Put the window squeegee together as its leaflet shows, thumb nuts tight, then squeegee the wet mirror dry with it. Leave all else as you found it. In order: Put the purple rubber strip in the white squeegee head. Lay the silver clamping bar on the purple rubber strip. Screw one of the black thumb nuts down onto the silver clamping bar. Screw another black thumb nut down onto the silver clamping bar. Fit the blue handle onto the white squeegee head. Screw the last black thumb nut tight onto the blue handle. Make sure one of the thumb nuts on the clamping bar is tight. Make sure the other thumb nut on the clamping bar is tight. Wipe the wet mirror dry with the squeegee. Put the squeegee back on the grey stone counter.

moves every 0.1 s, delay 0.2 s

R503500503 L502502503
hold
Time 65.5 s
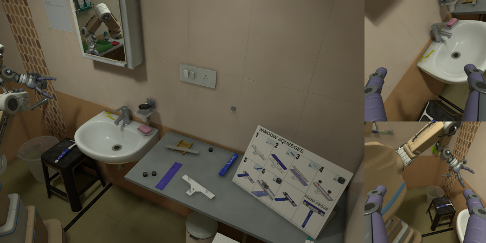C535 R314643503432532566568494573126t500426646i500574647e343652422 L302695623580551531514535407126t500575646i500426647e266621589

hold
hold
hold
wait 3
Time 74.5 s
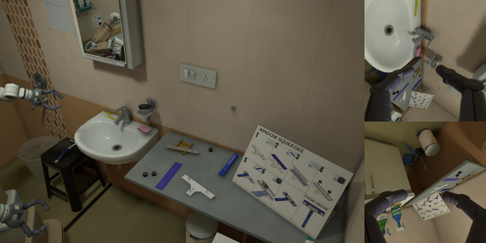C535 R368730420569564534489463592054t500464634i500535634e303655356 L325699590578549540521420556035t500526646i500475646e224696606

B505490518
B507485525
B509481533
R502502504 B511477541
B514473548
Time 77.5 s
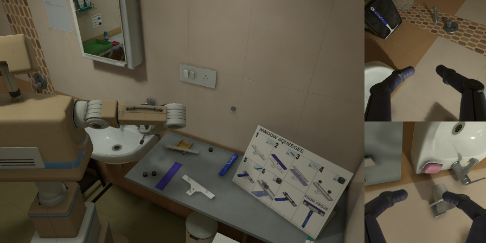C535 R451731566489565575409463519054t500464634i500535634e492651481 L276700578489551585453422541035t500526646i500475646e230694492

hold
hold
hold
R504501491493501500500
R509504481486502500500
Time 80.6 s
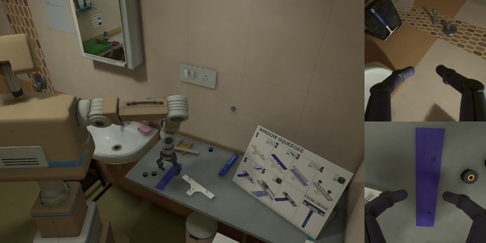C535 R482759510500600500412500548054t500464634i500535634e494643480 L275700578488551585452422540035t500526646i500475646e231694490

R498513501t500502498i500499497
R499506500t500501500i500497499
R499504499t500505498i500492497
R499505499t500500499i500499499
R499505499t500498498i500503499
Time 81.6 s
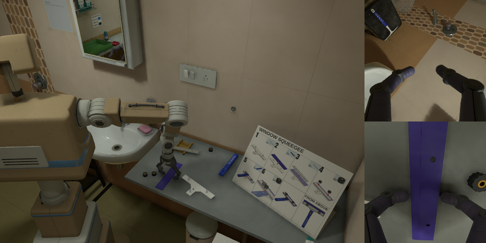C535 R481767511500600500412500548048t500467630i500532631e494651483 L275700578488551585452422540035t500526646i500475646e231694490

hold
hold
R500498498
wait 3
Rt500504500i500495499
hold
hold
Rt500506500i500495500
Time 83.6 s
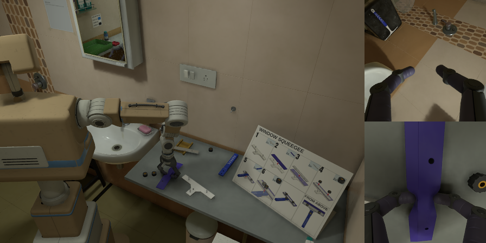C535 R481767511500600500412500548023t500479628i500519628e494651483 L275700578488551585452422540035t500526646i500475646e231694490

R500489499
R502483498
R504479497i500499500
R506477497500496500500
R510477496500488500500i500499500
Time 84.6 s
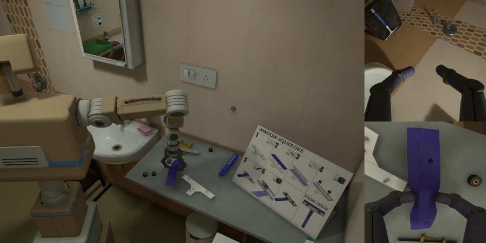C535 R490752508500600500403500523026t500478631i500521631e494636478 L275700578488551585452422540035t500526646i500475646e231694490

R522490492500482500500e499494493
R523493491500482500500e499496495
R523495491500481500500
R524496491500481499500
R524497491500482499500
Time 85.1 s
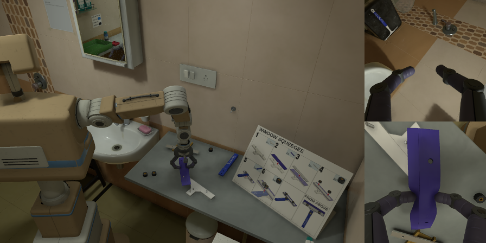C535 R502747504500600500401500488027t500478630i500522631e493630475 L275700578488551585452422540035t500526646i500474646e231694490

R523499491500482500500
R523500491500481500500
R523502491500481499500
R523504491500481499500
R521507492500482500500
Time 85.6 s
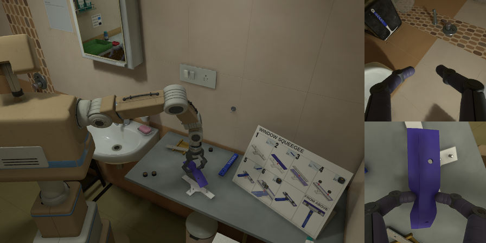C535 R516747500500600500411500454027t500478630i500522631e493630476 L275700578488551585452422540035t500526646i500475646e231694490

R518511493500482500500
R513510495501485499500
R505504497
R500499498500499499500
hold
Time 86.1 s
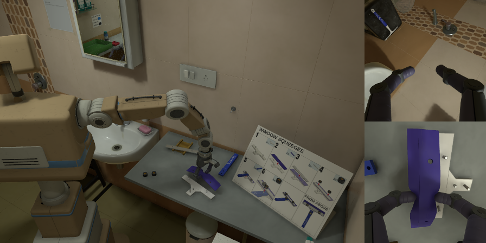C535 R526752497500600500430500429027t500478630i500522631e494637479 L276700578488551585452422540035t500526646i500474646e231694490

hold
R493502494497500503500
R487506488493500507500
R488508488492500508500
R491507491492500507500
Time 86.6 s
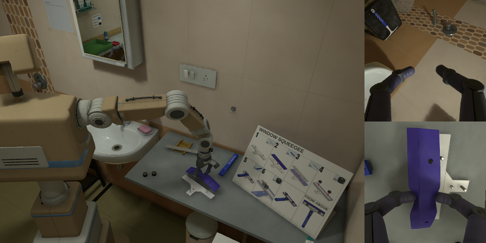C535 R524753495497600496430495429027t500478630i500522631e494638479 L275700578488551585452422540035t500526646i500475646e231694490

R493503494495500505500
R496500497
hold
hold
R500502499
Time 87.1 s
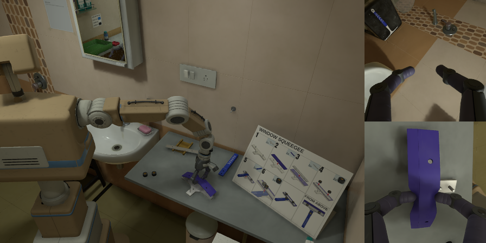C535 R520756491488598487431482430027t500478630i500522631e494645481 L275700578488551585452422540035t500526646i500475646e231694490

R500505499
R499506499
R499506499
R499506499
R499506499
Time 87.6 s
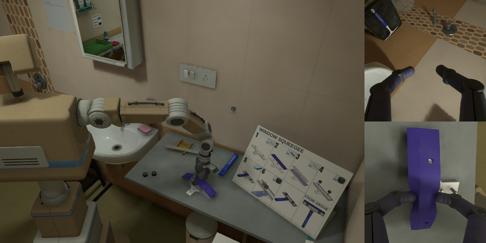C535 R520759491488598487431482430027t500478630i500522631e494648482 L275700578488551585452422540035t500526646i500475646e231694490

R499506499
R499505499
R499505499
R499503499
R499501499
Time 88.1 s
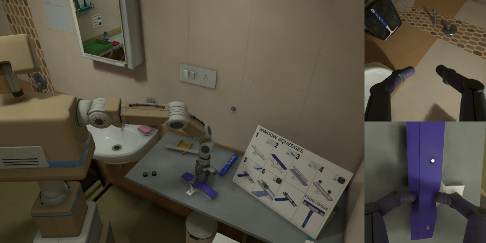C535 R520763491488598487431482430027t500478630i500522631e494652482 L275700578488551585452422540035t500526646i500475646e231694490

hold
hold
hold
Ri500499500
Rt500501500i500499500
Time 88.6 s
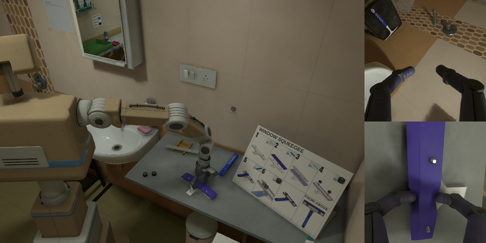C535 R520764491488598487431482430027t500478630i500522631e493654482 L275700578488551585452422540035t500526646i500475646e231694490

Rt500498500i500502500
Rt500495500i500504500
Rt500490501i500510499
Rt500489501i500509499
Rt500492500i500506499
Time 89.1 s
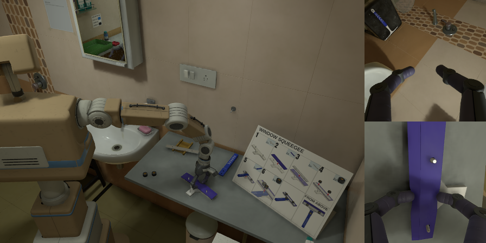C535 R520764491488598487431482430035t500474631i500526631e493654482 L275700578488551585452422540035t500526646i500475646e231694490

Rt500499499i500502500
R498493501i500499500
R497484504
R494478513t500501499
R490476525
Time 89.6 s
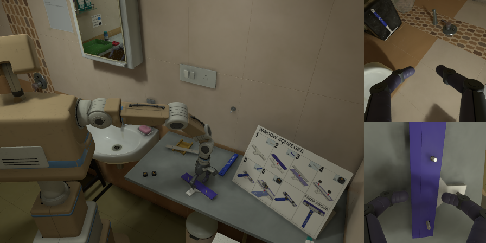C535 R520763492488598487431482430049t500467631i500532631e493653482 L275700578488551585452422540035t500526646i500475646e231694490

R487479535500498497500
R484483543500493492500
R481487547499490489500
R481491548499489488500
R482494549499488488500
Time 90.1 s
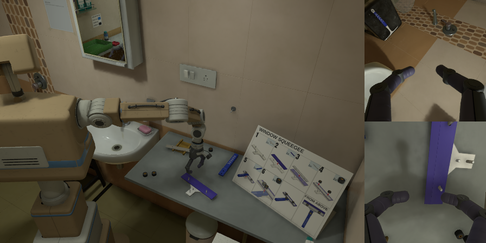C535 R514752510497599487435488425047t500468630i500531631e494647483 L275700578488551585452422540035t500526646i500475646e231694490

R482497549498488488500
R482500547497489488500e484527540
R480502549497489488500e479518549
R481503549497489487500e473512554
R482506549496489487500e465511557
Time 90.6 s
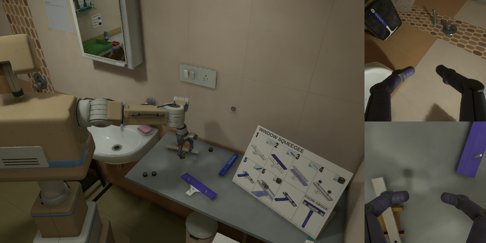C535 R505751537521597486451498413047t500468630i500531631e489662498 L275700578488551585452422540035t500526646i500475646e231694490

R484510544496490487500e460512552
R486516535496490487500e457515544
R490515523497492490500e464514530
R495508510499496495500
hold
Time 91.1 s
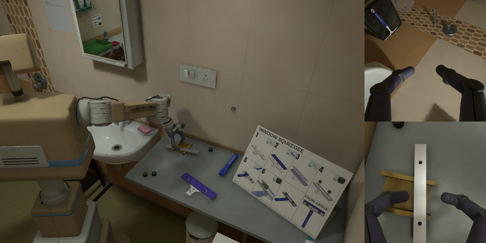C535 R497757561545588485469500405047t500468630i500531631e470668525 L275700578488551585452422540035t500526646i500475646e231694490

hold
hold
hold
R500508498t500504500i500495500
R500517497
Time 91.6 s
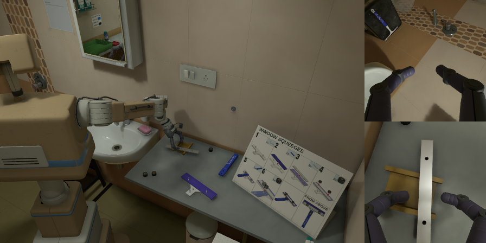C535 R497758562548587485471500404047t500468630i500531631e466670528 L275699578488551585452422540035t500526646i500475646e231693490

R499516498i500495500
R499509498t500503499i500498499
Rt500508498i500491497
R499500499t500502500i500496499
Rt500505499i500491497
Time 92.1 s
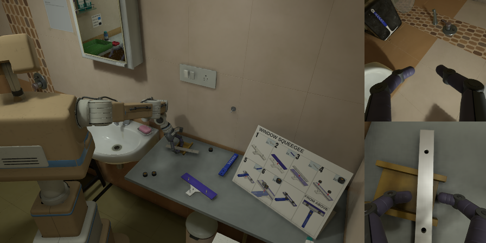C535 R497765562548587485470500404037t500473629i500526630e462674529 L275700578488551585452422540035t500526646i500475646e231694490

Rt500498502i500503502
Rt500503501i500497502
Rt500508501i500497502
Rt500505500
Rt500504500i500495500
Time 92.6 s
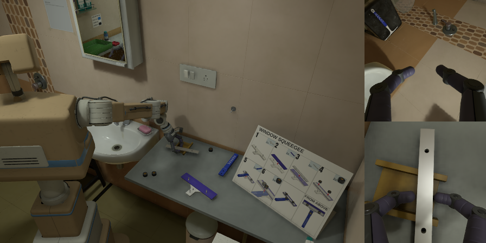C535 R497766562548587485471500404026t500477630i500520630e462674529 L275700578488551585452422540035t500526646i500475646e231694490

Rt500504496i500489494
R500498498t500512492i500478486
R500497498t500517488i500472479
R500492497t500516490i500475483
R500487495t500517490i500475484
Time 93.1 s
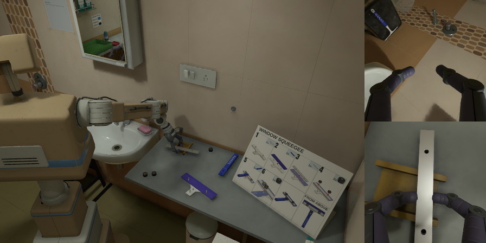C535 R497766562548587485471500404018t500482629i500516629e462674529 L275700578488551585452422540035t500526646i500475646e231694490

R502483490t500516491i500476486
R505481483500501500500
R510480473500504500500t500515492i500477487
R513480464500508500500t500514492i500478488e524483482
R516483455499511500500i500479488e525477479
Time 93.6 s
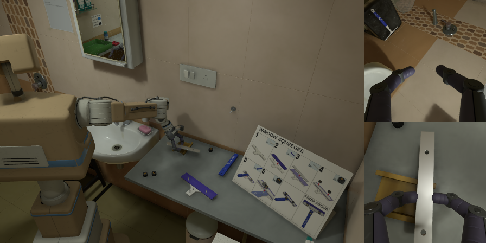C535 R499758557548587485470501405017t500482629i500516629e470670524 L275700578488551585452422540035t500526646i500475646e231694490

R517487451499511500500t500513493i500480489e523479477
R518490449499511500500e522480473
R518493449499511501500t500512493i500481489e519482472
R518496448500511501500i500481490
R518498448500511500500
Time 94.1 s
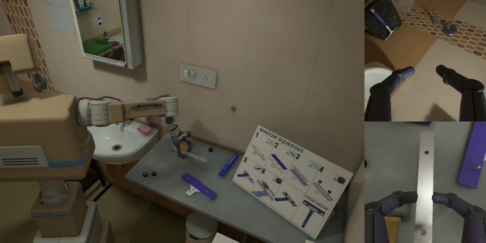C535 R508752532544586476452500412018t500482629i500516629e484659510 L275700578488551585452422540035t500526646i500474646e231694490

R519500448499510500500
R518503451500510500500
R515508456500511500500t500512494i500482490
R512511465500510500500
R507506480500506500500t500511494
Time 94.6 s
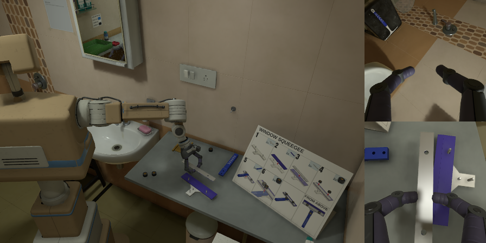C535 R519753504538586468435500424018t500482629i500516630e492653492 L275700577488551585452422540035t500526646i500475646e231694490

R501501494
hold
R499498499
hold
R496500496499500499500
R492502493498500499500
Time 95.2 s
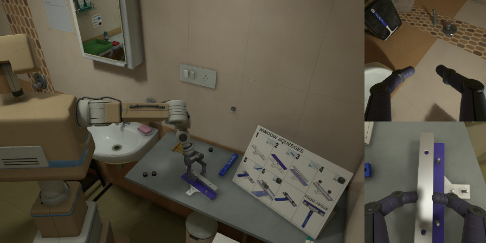C535 R521756497536587465430500429018t500482629i500516630e493653489 L275700578488551585452422540035t500526646i500475646e231694490

R491503492497499498500
R492504492497499498500
R492505492497500498500
R493505494
R496503496499500500500
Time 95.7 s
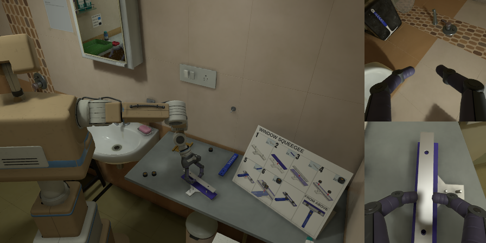C535 R518758494538584462430499428018t500482629i500516630e492655491 L275700578488551585452422540035t500526646i500475646e231694490

R498500498499500500500
hold
hold
hold
R499499500500501501500
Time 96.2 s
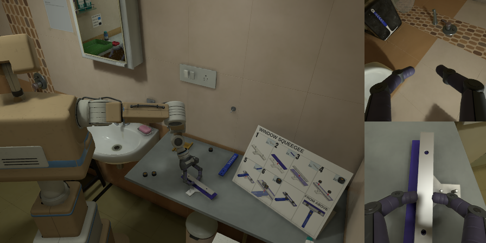C535 R517760492539583460430498428018t500482629i500516630e491657492 L275700578488551585452422540035t500526646i500475646e231694490

R499500500
R499501500
R499503499
R499504498
R500505498
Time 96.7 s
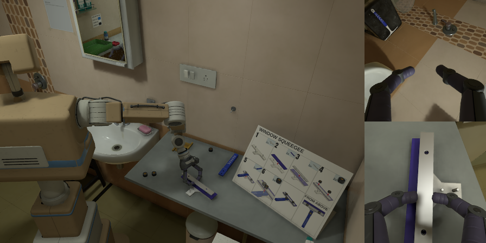C535 R516761493538583459430497429018t500482629i500516630e491657493 L275700578488551585452422540035t500526646i500475646e231694490

R499505499
hold
hold
hold
R500499499t500510495i500484492
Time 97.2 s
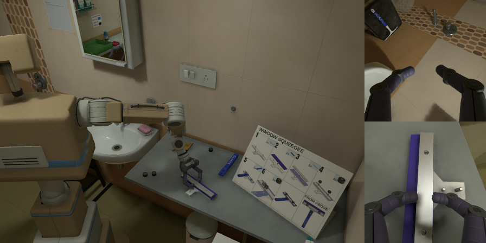C535 R516764492538583459430497429018t500482629i500516630e490659494 L275700578488551585452422540035t500526646i500475646e231694490

Rt500504498i500493497
Rt500499500i500500501
Rt500497500i500502500
Rt500495500i500504499
Ri500504499
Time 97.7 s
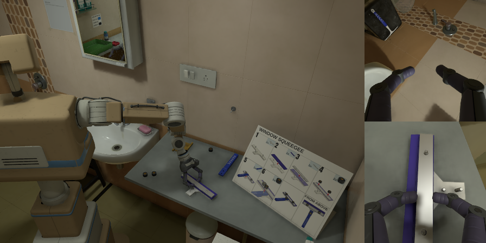C535 R517764492538583459430497429020t500481629i500517630e490659494 L275700578488551585452422540035t500526646i500475646e231694490

hold
hold
Rt500499500
R496491500
R492481502
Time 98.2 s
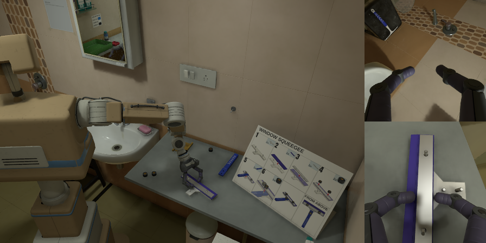C535 R517764492538583459430497429029t500476629i500522630e490659494 L275700578488551585452422540035t500526646i500475646e231694490

R483476506t500500501i500501501
R472476510
R463480512502497504500
R457485515506494510500
R455490515508492514500
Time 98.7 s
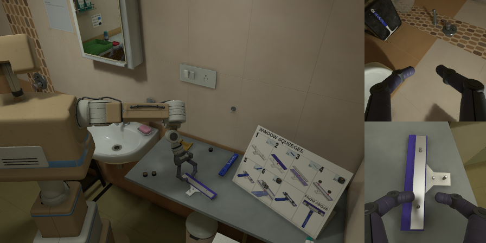C535 R507754496537584460431497428030t500476630i500522630e491655493 L275700578488551585452422540035t500526646i500475646e231694490

R454495515508492514500
R454499516508492513500
R454501517509491513500
R454505516510491514500
R455508515510491513500
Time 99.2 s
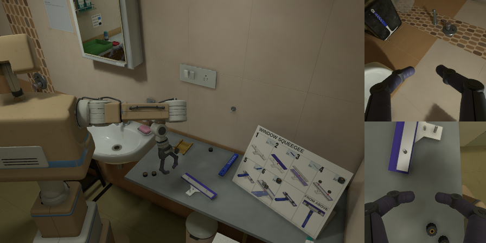C535 R483751506521595478444494418030t500476630i500522631e493652489 L275700578488551585452422540035t500526646i500475646e231694490

R460514513511491513500
R468519510511490512500
R481514505507475509500
R494505501503457504500
R499500499501448501500
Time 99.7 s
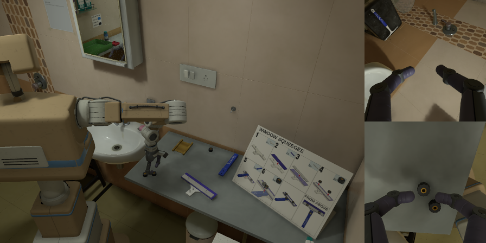C535 R462759513502600498464499407030t500476630i500522631e493653489 L275700578488551585452422540035t500526646i500475646e231694490

R500498499500449500500
R499499499500464500500
R499499499500485500500
hold
hold
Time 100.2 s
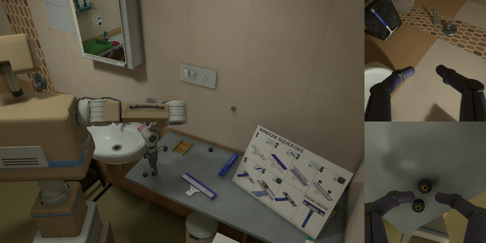C535 R461760514500600500540500408030t500476630i500522631e493653488 L275700578488551585452422540035t500526646i500475646e231694490

R501509499t500497500i500504500
R501519500501500501500
R501516500t500498500i500503500
R500509499
hold
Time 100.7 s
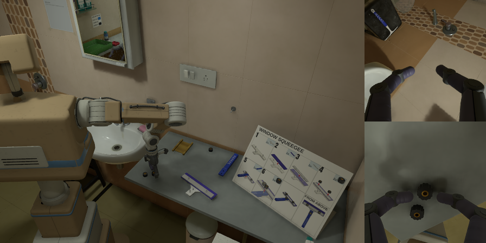C535 R461765514500600500541500409035t500474630i500525631e492655489 L275700578488551585452422540035t500526646i500474646e231694490

hold
hold
Rt500507500i500495500
hold
Ri500495500
Ri500495500
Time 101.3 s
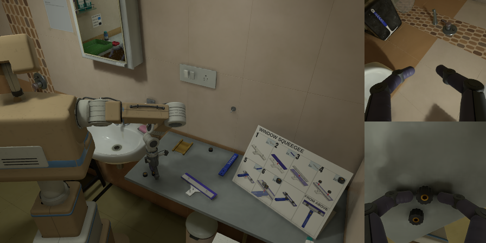C535 R461767514500600500541501409034t500475630i500525631e492656490 L275700578488551585452422540035t500526646i500475646e231694490

Rt500501500i500496500
Rt500501500
Rt500501498i500495497
Rt500508495i500485491
R500496499t500513492i500478486
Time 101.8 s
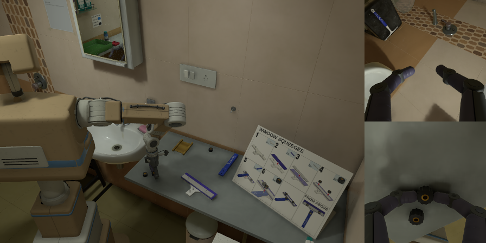C535 R461767514499600500541501409022t500480630i500519631e492656490 L275700578488551585452422540035t500526646i500475646e231694490

R501490499t500510495i500483491
R504484498i500483492
R509481496t500509496i500485493
R517478494500496500500t500508496i500487494
R526477492500489500500t500506497i500490495
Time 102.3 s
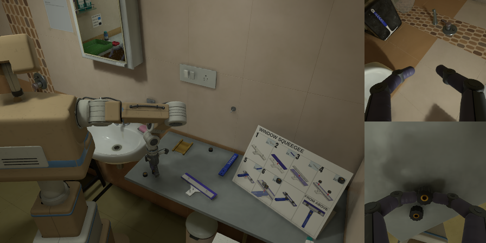C535 R462763514500600500541501409020t500481629i500517629e493654488 L275700578488551585452422540035t500526646i500475646e231694490

R533480490500483500500t500505498i500492497
R538483489500481500500t500504499i500494498e501483473
R540487488500482499500t500503499i500495498e499488475 Le500500500
R540490488500482499500
R542494488500481500500t500502499i500496498
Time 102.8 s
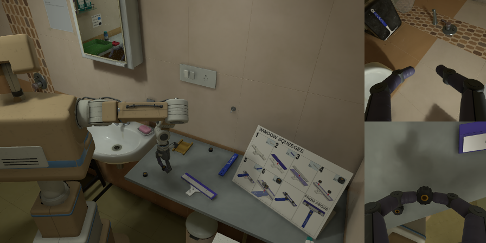C535 R478753510499600500560501420020t500481629i500517630e494643475 L275700578488551585452422540035t500526646i500475646e231695490

R541498488500481500500i500497499
R539502489500481499500
R535508490500481499500t500502499
R523509492501485499500
R510504495
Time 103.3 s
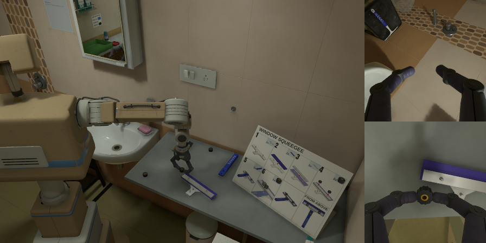C535 R501751504499600500584501446021t500480630i500517631e494639468 L275700578488551585452422540035t500526646i500475646e231694490

hold
R499498499
R499498500500500500500
hold
hold
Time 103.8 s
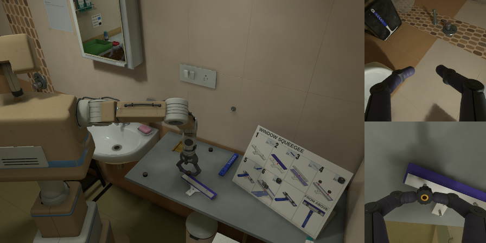C535 R507754502500600501591500458021t500480630i500517631e494640470 L275700578488551585452422540035t500526646i500475646e231694490

R499505498
R499511497
R499511498
R499508499
R499506500
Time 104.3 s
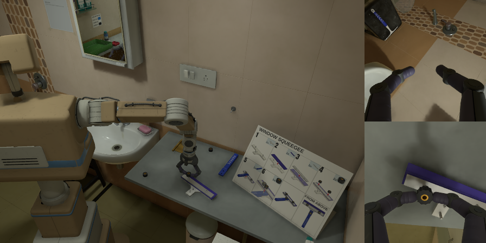C535 R507757502500600501591501458021t500480630i500517631e494641471 L275700578488551585452422540035t500526646i500475646e231694490

R499504499
R499503499
R499502499500504500500
R499500499500523500500
R499499498500543500500
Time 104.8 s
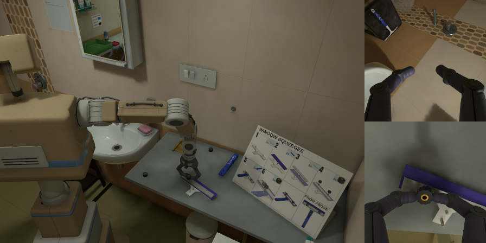C535 R507761502500600501591501458021t500480630i500518631e494643474 L275700578488551585452422540035t500526646i500475646e231694490

R498499498500552500500
R498499499500553500500e501503498
R499498499500553500500i500496498
R498498499500553500500t500503499i500495498
R498499499500553501500t500504499
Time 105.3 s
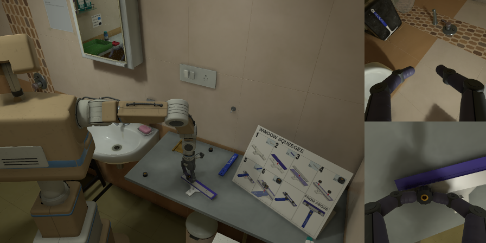C535 R507761501500600501538501408021t500480630i500517631e494644474 L275700578488551585452422540035t500526646i500475646e231694490

R498499500500553501500
R498498500500554500500t500503499
R498499499500553500500e500503497
R499499499500553500500 Le499498500
R499498500500553500500t500502499e500503499
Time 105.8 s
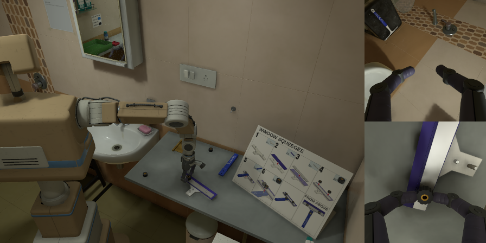C535 R507761501500600501442500419020t500481630i500517631e494644473 L275700578488551585452422540035t500526646i500475646e231694490

R499499500500553500500t500503499
R499499500500554501500
R499498500500553501500
R499499500500553500500
R499499500500553500500
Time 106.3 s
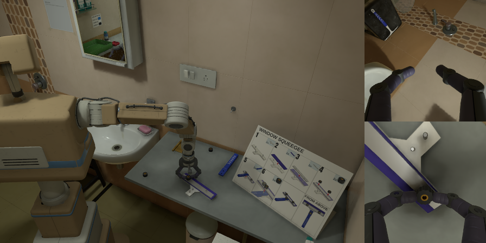C535 R507761502500600501400500506020t500480630i500517630e494645472 L275700578488551585452422540035t500526646i500475646e231695490

R500498500500554501500e500504498 Le500500499
R500499499500553501500
R500499499500553500500
R500498499499553500500t500502499i500496498
R500499499500553500500
